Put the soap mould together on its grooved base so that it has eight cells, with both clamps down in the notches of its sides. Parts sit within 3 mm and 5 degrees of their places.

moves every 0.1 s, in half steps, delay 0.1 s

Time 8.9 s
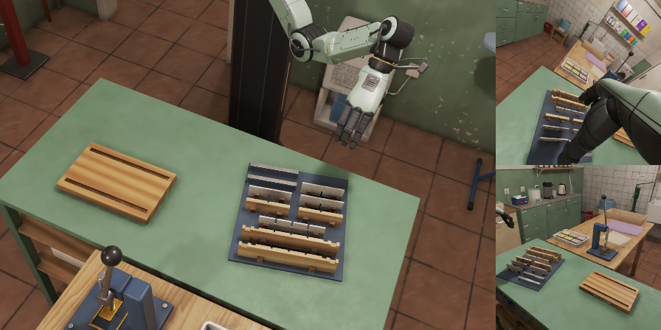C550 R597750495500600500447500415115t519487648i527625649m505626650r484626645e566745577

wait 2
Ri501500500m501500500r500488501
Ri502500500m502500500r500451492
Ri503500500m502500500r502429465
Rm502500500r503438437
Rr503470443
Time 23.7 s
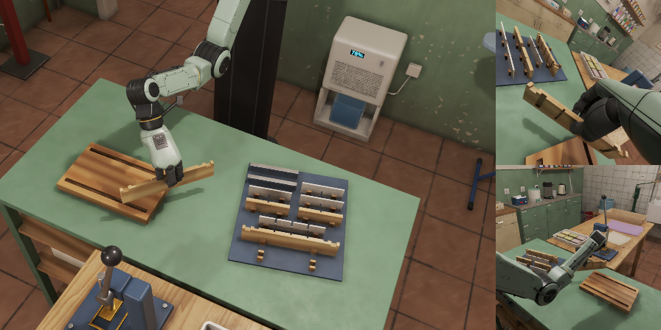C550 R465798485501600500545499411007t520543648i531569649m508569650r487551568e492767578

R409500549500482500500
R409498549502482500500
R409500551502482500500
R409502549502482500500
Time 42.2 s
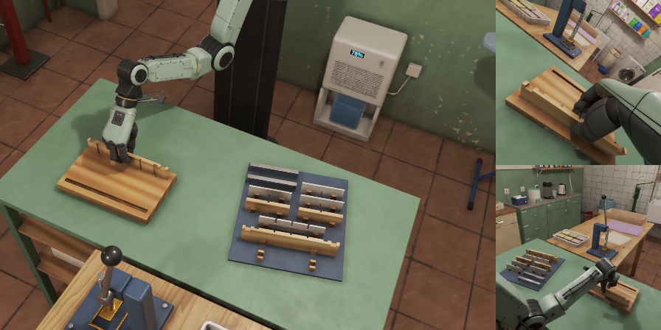C550 R431813514503600500463501407008t519542648i530570649m508570649r487552568e495779602

Rt500499500i500501500m500501500
Ri500501500m500501500
Rt500497500i500503500m500503500
Rt500494500i500505500m500505500r500498503
Rt500495500m500505500r500497507
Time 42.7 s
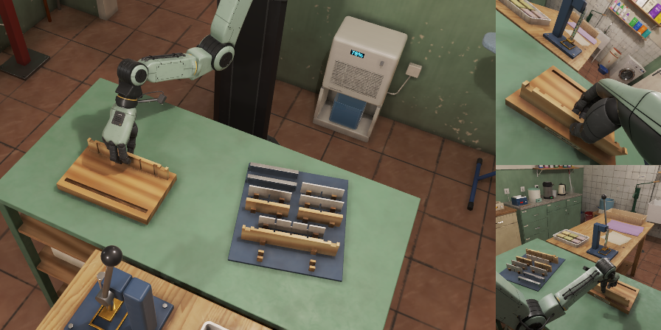C550 R431814514503600500463501407014t519540648i530573649m508572650r487552568e495779602

Rr500497508
Rr500498508
Rr500499505
Rr500500503
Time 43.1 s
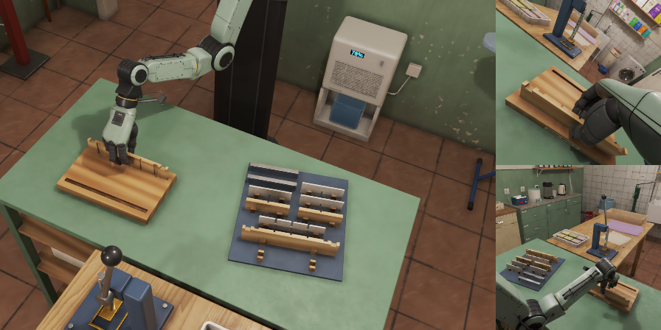C550 R431814514503600500463501407021t519536648i530576649m508577650r487548577e495779602

Rr500500502
hold
R500496500
R500480500
R502462498
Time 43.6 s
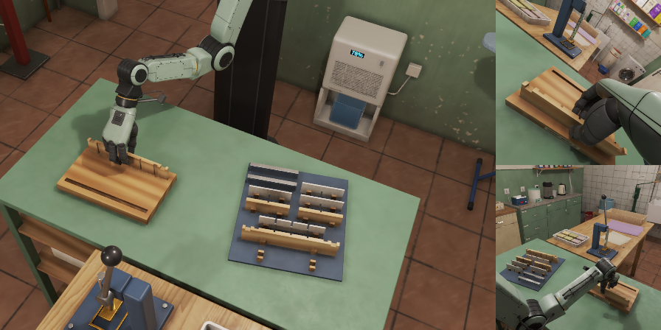C550 R431813514503600500463501407022t519536648i530576649m508577650r487548580e495779602

R519446490500498500500
R543442479
R567460464500498500500
R586482454500496500500
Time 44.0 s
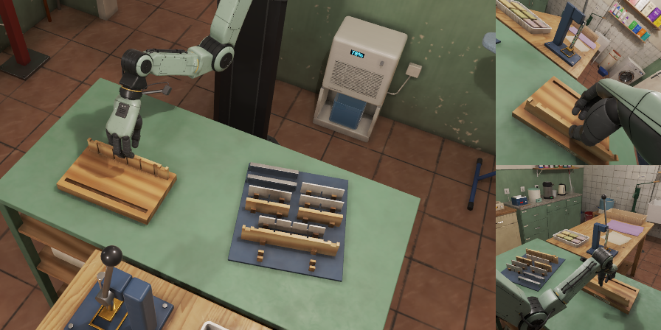C550 R437801511503600499463500407022t519536648i530576649m508577650r487548580e495778599

R592496453502494500500
R592500453
R593500451500496500500
R595500451498494500500
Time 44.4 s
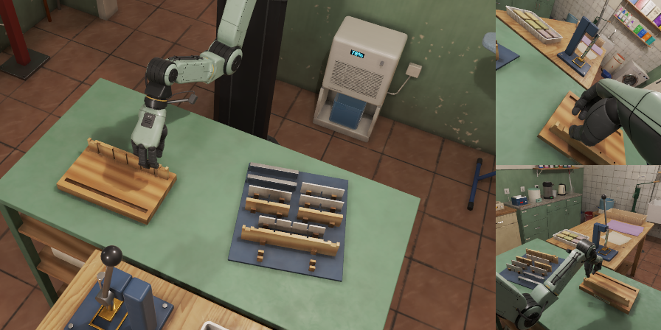C550 R457800500502600500466501406022t519536648i530576649m508577650r487548580e502779596

R594500453500494500500
R592500453500496500500
R593500451498496500500
R593500451498494500500
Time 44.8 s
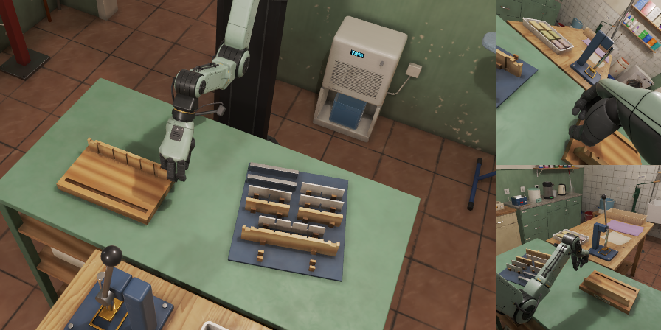C550 R478800489501600500470501405022t519536648i530576649m508577650r487548580e509779592

R592498453
R592500453500496500500
R592502453500494500500
R593502451
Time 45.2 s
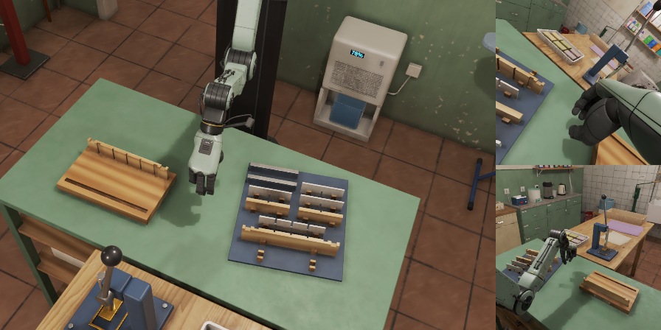C550 R498801478501600501473501404022t519536648i530576649m508577650r487548580e515777587

R593504451498496500500
R592504453498494500500
R592504453
R592504453500496500500
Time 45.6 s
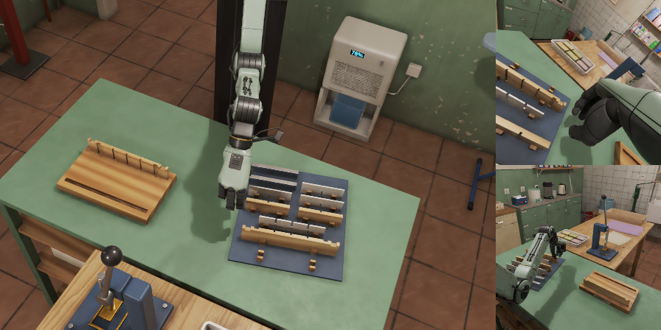C550 R519802467500600500477500403022t519536648i530576649m508577650r487548580e522774579

R594504453500494500500
R592504453498494500500
R590506453498496500500
R588506454498496500500
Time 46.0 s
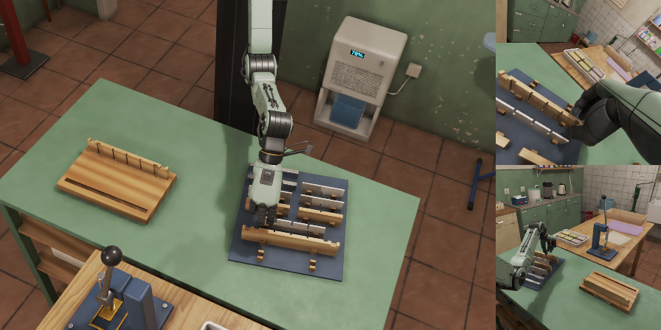C550 R540803457500600501480501402022t519536648i530576649m508577650r487548580e531768570

R578510459498496500500
R562516467
R539518481498498500500
R517516490
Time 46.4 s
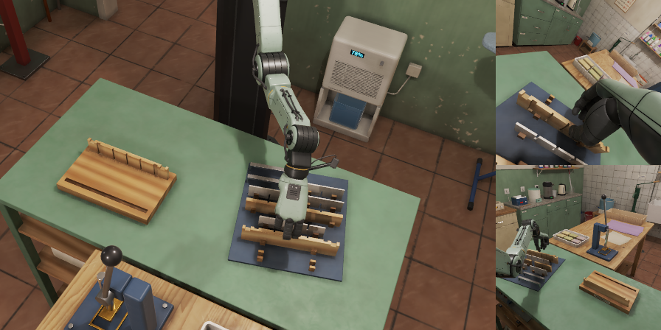C550 R556806448500600501482501402022t519536648i530576649m508577650r487548580e538760562

R504512497
R500506498
R500504500
hold
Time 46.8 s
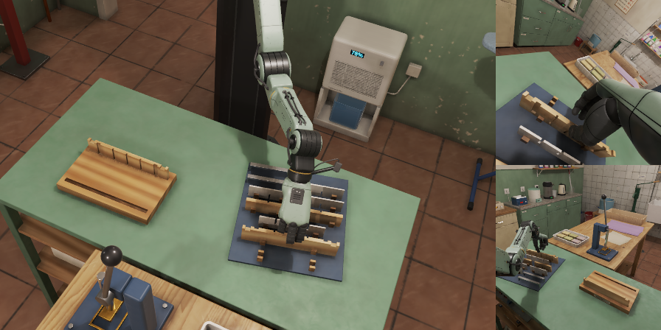C550 R557808447500600500483500401022t519536648i530576649m508577650r487548580e540759561

hold
hold
R498514502
R498528502500500498500
R498534502
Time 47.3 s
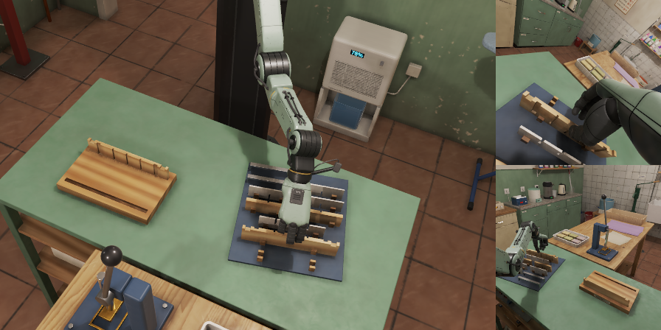C550 R557809447500600500483500401022t519536648i530576649m508577650r487548580e540759562

R500532500
R500524500
R500512500
hold
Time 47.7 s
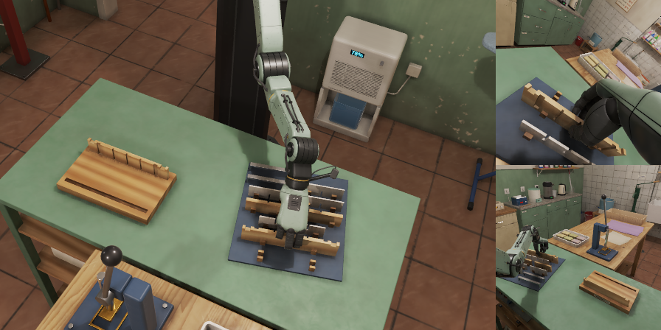C550 R557816447500600500483501401022t519536648i530576649m508577650r487548580e539760562

hold
Rt500501500m500499500
Rt500504500i500497500m500495500
hold
Rt500504500m500495500
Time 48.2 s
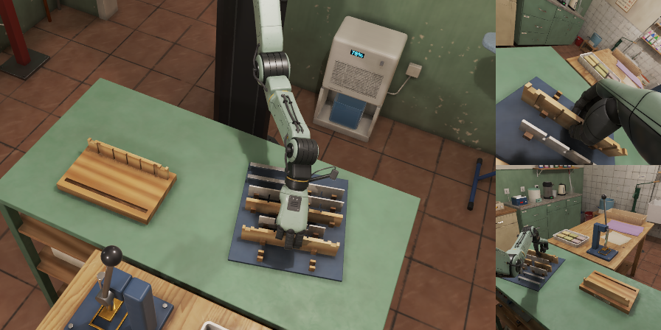C550 R557816447501600500483500401018t519538648i530575649m508574650r487548580e539760562

Rt500504500i500497500m500495500
Ri501497500m500495500
Rt500504500i500497500
Rt500499500i500496501m500501500
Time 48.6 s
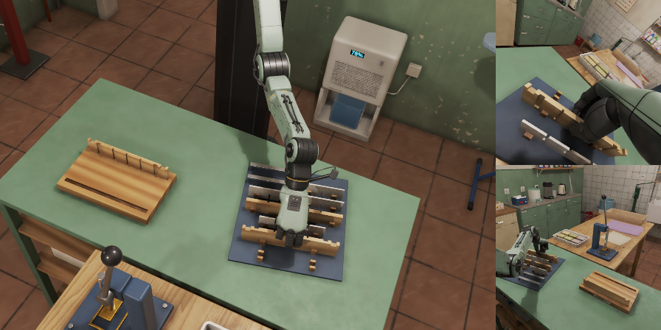C550 R557816447501600500483500401010t519541649i531571649m508569650r487548580e539760562

hold
Rt500503499i500501500m500497499
Rt501509498i500499498m499494498r500500498
R500496500t501514496i499497497m499492497r500500496
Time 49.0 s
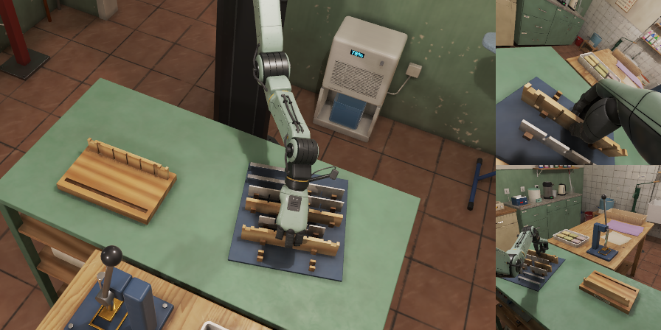C550 R557816447501600500483500401010t519541649i531570650m508569650r487548580e539760562

R500488500t501514496i499495498
R500478500i499496499m500492497r500500496
R500468502t501512497r500500497
R500452502r500500497
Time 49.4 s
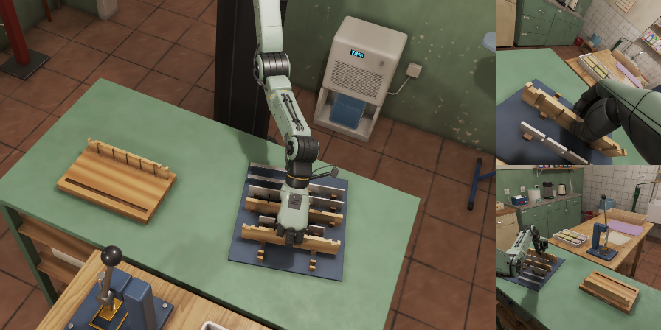C550 R557813447501600500483500401007t519543648i530570649m508569650r487548575e539760562

R500440500m499492496r500501497
R500440498
R500450500r500501497
R500466500
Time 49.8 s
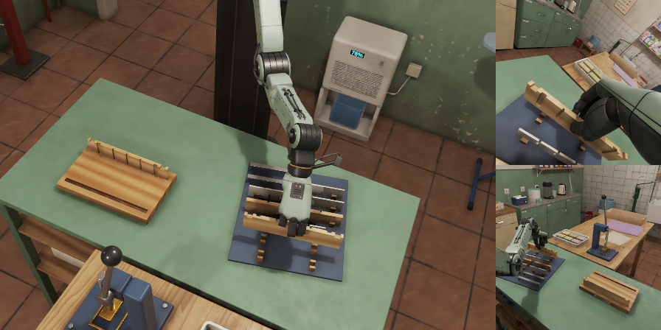C550 R557801448501600500483500401007t520543649i530570650m508569650r487549571e539759561

R500478500r500501497
hold
hold
Rr500502499
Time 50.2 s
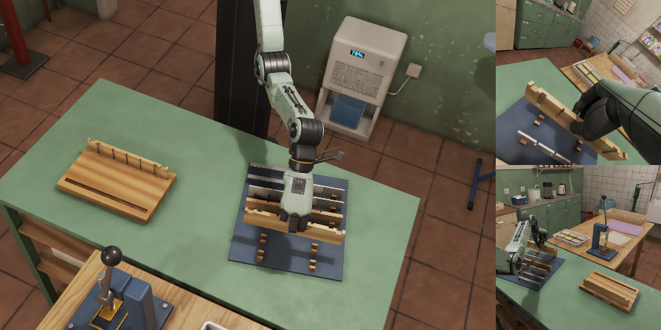C550 R557797448501600500483500401007t520543649i530570650m508569650r487550568e540758560

hold
R496498500
R481496504
R463496510498500502500
R439496519496502501500
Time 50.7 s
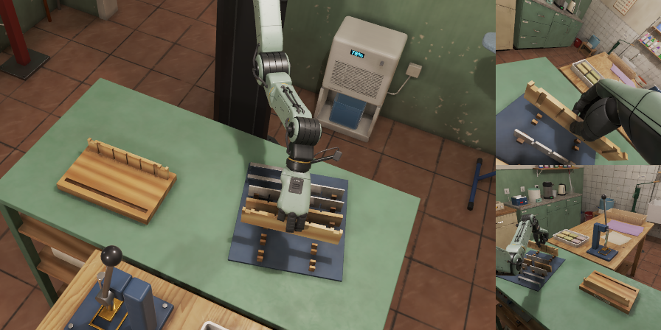C550 R554797448500600500483500401007t520543649i530570650m508569650r487552568e539759561

R419494522496504500500
R406494525496504500500
R400494526496502501500
R400494526496502501500
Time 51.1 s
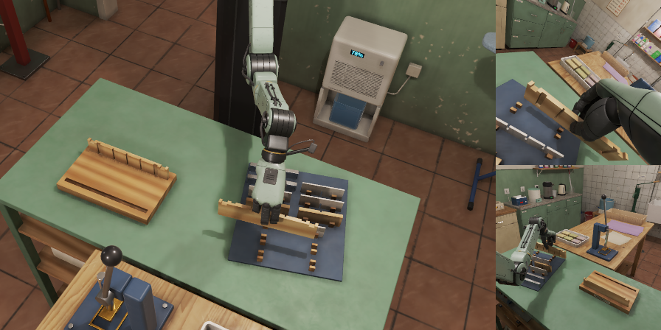C550 R536796453500600496481496402007t520543649i530570650m508569650r487552568e531765567

R402494526496504501500
R402494526496504501500
R402494526496504503500
R402494526496504503500
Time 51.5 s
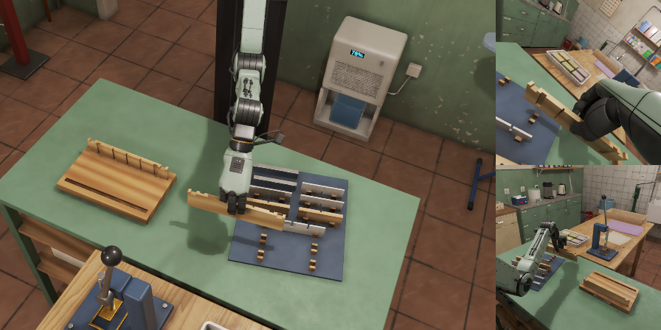C550 R514795459499600492478492403007t520543649i530570650m508569650r487552568e522770573

R402496526496504501500
R400496526496504501500
R402496526494502501500t499512496
R402498524494502501500
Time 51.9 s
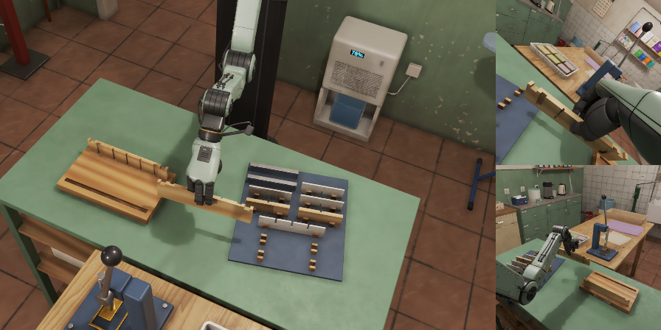C550 R492794465497599488476488404007t520543649i530570650m508568650r487552568e514773579

R402500526496504501500
R402500526496504503500
R402500526496504503500
R400500526496504501500
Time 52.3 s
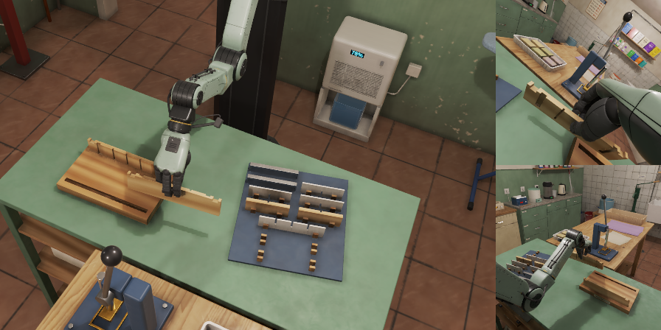C550 R470794470496599484474484405007t519543649i530570649m508569650r487552568e506774583

R400498526496504501500
R402498526496504503500
R402500526494504503500
R402500526494504503500
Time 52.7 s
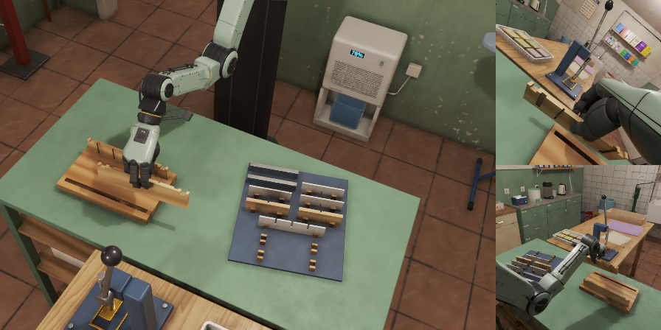C550 R448794476494598481472480406007t519543649i530570650m508569650r487552568e498773585

R402500526496504501500
R402502526496504501500
R408512525496504503500
R438536517496504503500
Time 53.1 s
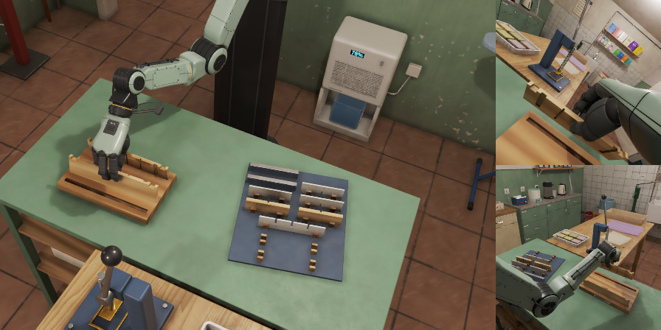C550 R426795482492597478469476408007t519543649i530570649m508569650r487552568e489771587

R471556508
R492556503
R500540500
R504524500
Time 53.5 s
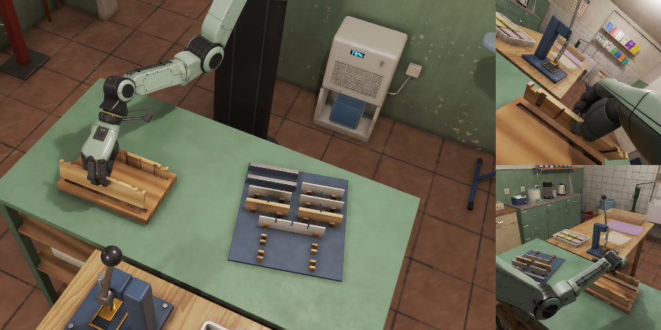C550 R419805483491597476469475408007t519543649i530570649m508569650r487552568e486770589

R502514500
R502508500
R502504500
hold
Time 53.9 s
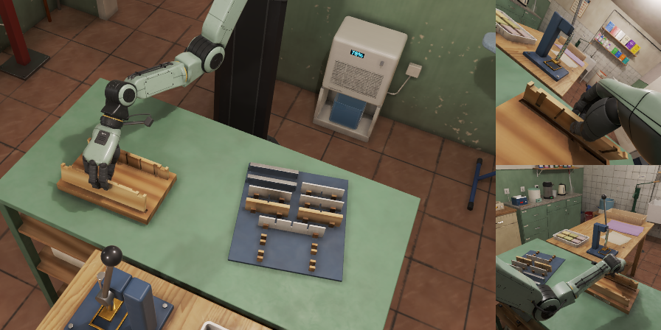C550 R420809484491597476469475408007t519543649i530570649m508569650r487552568e487771589

R500500500
hold
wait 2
R503504504498500500500
R505508509496500500500
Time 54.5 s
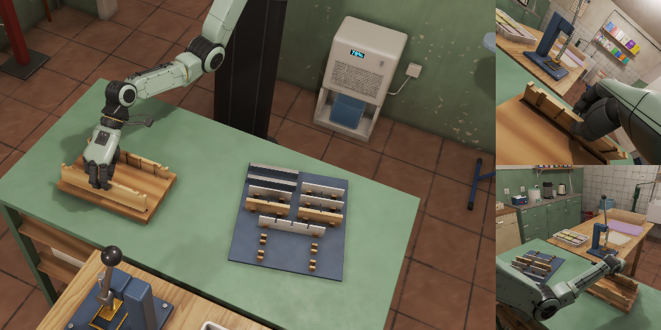C550 R420809483491597476469474409007t519543649i530570649m508569650r487552568e487771589

R505510511
R505508509
R503508506
R500506500504500499500
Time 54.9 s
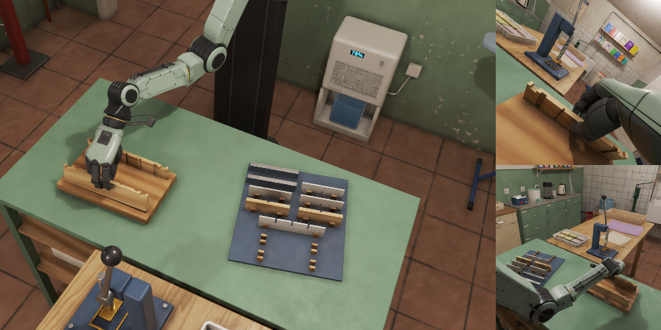C550 R421811485491596475468473409007t519543649i530570649m508569650r487552568e489773592

R497504490517500494500
R492502481528500489500
R492500481530500488500
R494498485523500491500
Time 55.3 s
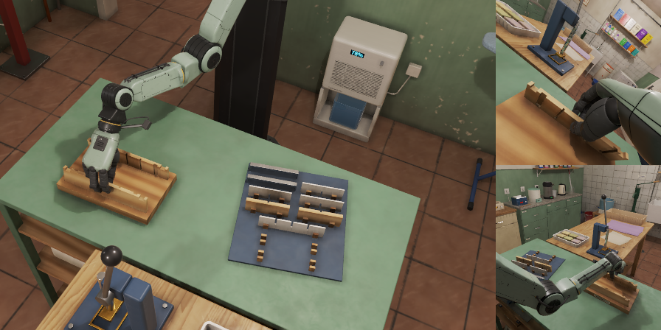C550 R420812483497599488467488406007t519543649i530570650m508569650r487552568e485768586

R497496492515500496500
R500496498506500499500
R500498500502500500500
hold
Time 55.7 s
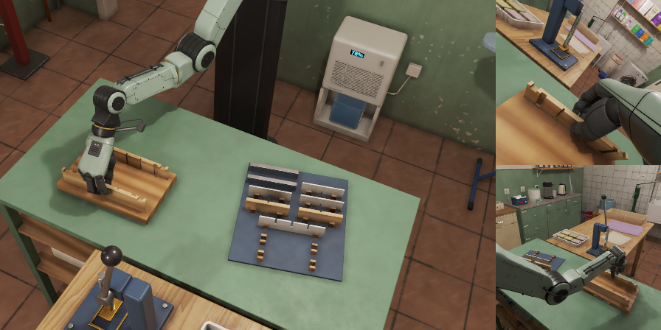C550 R419812482501600498467498406007t519543649i530570649m508569650r487552568e480761579

hold
R500502498
R502504500t499509497i500498499m500494497
R502502500t500503499i500499500m500498499
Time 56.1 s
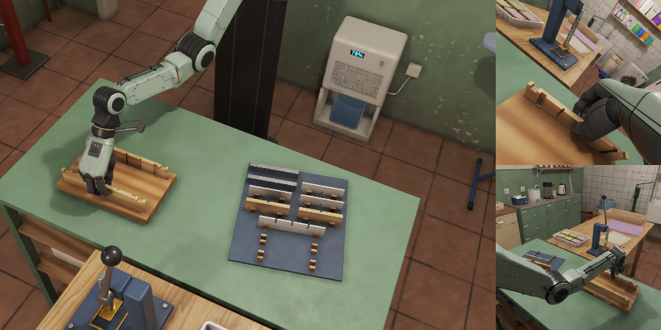C550 R419813482501600498467499406007t519543649i530570650m508569650r487552568e480761579

Rt500499500i500501500m500501500
hold
Rt500499500i500501500m500501500
R500500500502500500500t500499500i500501500m500501500
Rt500497500i500503500m500503500
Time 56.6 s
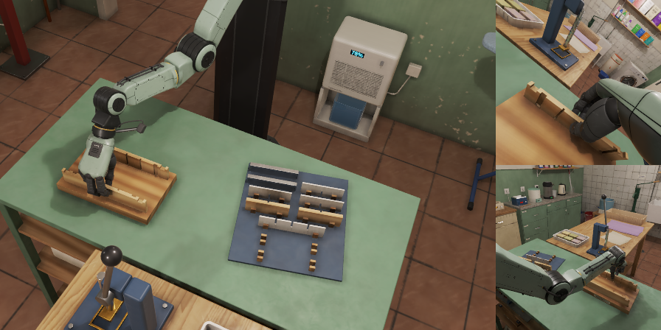C550 R419813482500600498467499406011t519541649i530572650m508570650r487552568e480761579

Rt500494500i500506500m500507500r500498503
Rt500495500m500506500r500497507
Ri500503500r500497508
Ri501500500r500498508
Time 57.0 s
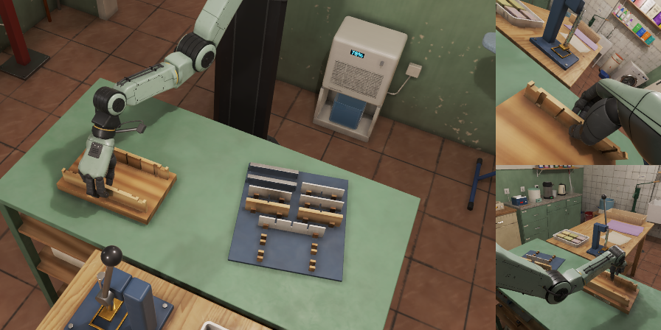C550 R419813482500600499467499406022t519536649i530577650m508577650r487550572e480761578

Ri500499500
Rr500500504
hold
hold
R500480500
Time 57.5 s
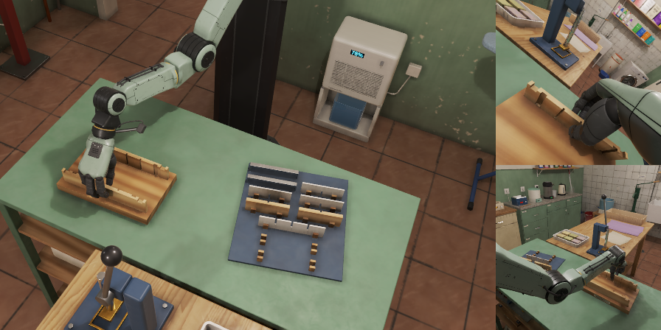C550 R419813482500600499467499406022t519535649i530576650m508577650r487548579e480761578

R504458500
R526444499
R555444499502498502500
R583462496501496504500
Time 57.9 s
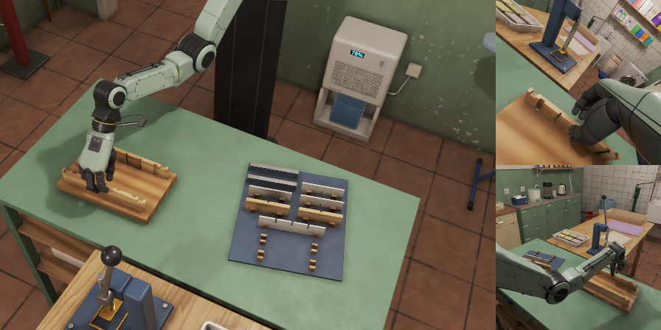C550 R422805482500600499467499406022t519535649i530576650m508577650r487549580e481762578

R603486495501496504500
R609498495503496504500
R609500495503496504500
R611502496503496504500
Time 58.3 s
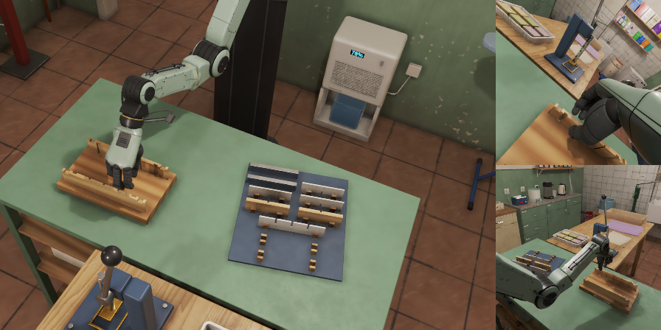C550 R442800481496600499470498405022t519535649i530576650m508577650r487549580e493769581

R611502496503494504500
R609502495503494504500
R609502495503496504500
R609502497504496502500
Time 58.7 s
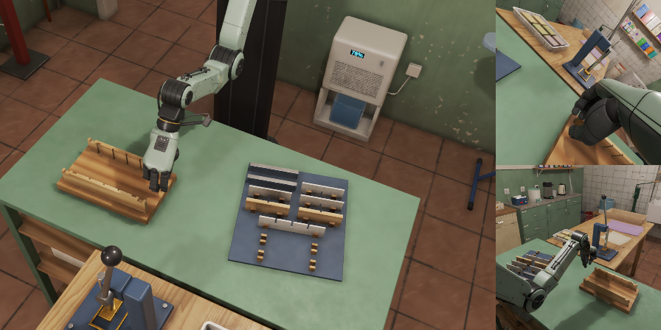C550 R466800480492600501473499404022t519535649i530576650m508577650r487549580e505774584

R609502497502496502500
R607504495501496504500
R607506495501494504500
R607510495501494504500
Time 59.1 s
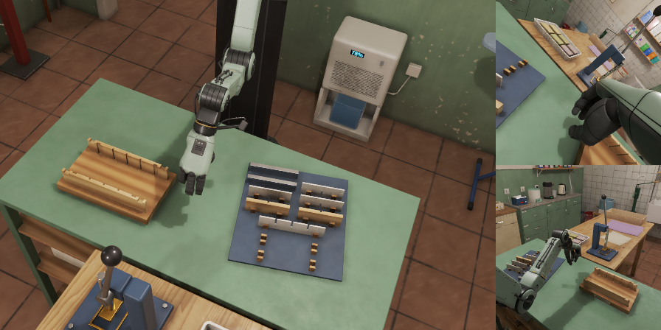C550 R490800479489599502476499403022t519535649i530576650m508577650r487549580e515777586

R607510495501496504500
R607508495501496504500
R607510497501496504500
R609510497501496506500
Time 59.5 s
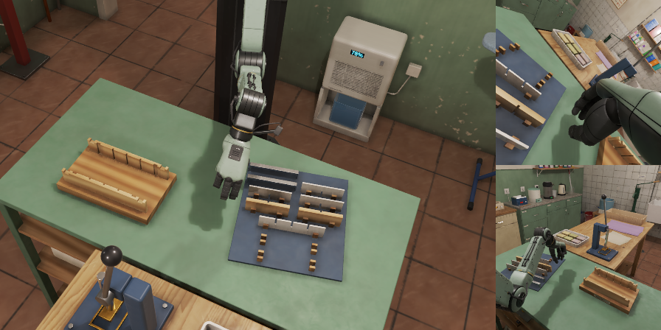C550 R514802478485599503479499402022t519535649i530576650m508577650r487549580e525778586

R605512495501496504500
R593516495501496504500
R575520497502496502500
R548520500
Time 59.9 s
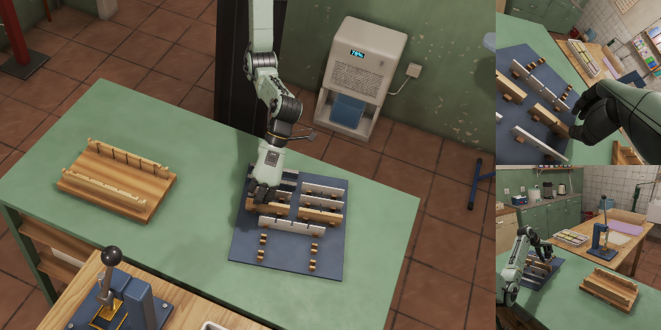C550 R536805477480598503482500402022t519535649i530576650m508577650r487549580e533777585

R524518499500498500500
R510514499
R502508500
hold
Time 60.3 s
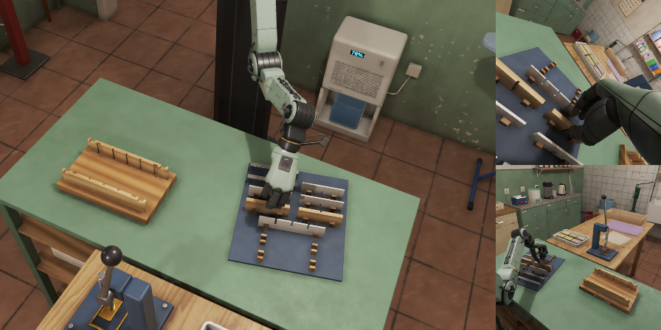C550 R544809476479598503483500401022t519535649i530576650m508577650r487549580e536776585

hold
R500500500
hold
R500502500
R500514500
R500530500
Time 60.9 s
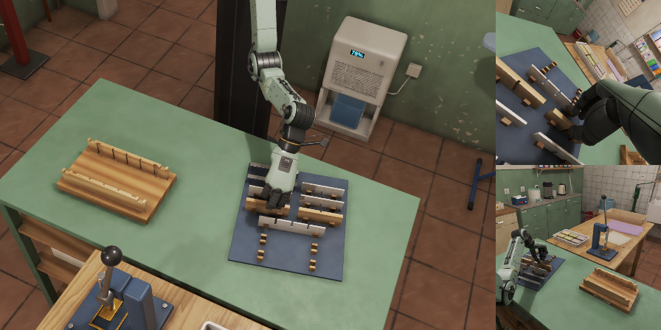C550 R544810476480598503483500401022t519535649i530576650m508577650r487549580e536776585

R500536500
R500536500
R500524500
R500512500
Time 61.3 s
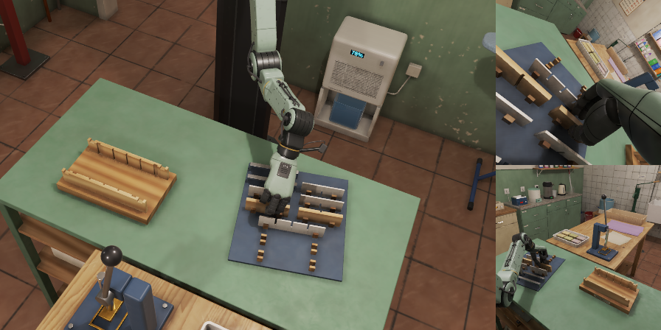C550 R544817476480598504483500401022t519535649i530576650m508577650r487549580e536777587

R500504500
hold
hold
Rt500502500i500499500m500497499
Rt500505500i500496500m500494499
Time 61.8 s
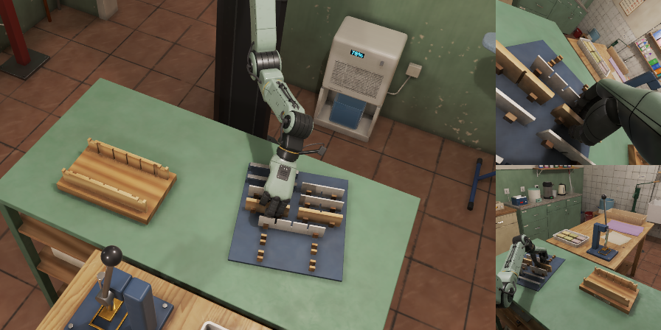C550 R544819476480598503483500401022t519535649i530576650m508577650r487549580e536777587

Rm500494500
Rt500505500i500496500m500495500
Rt500505500i500496500m500495500
Rt500505500i500496500
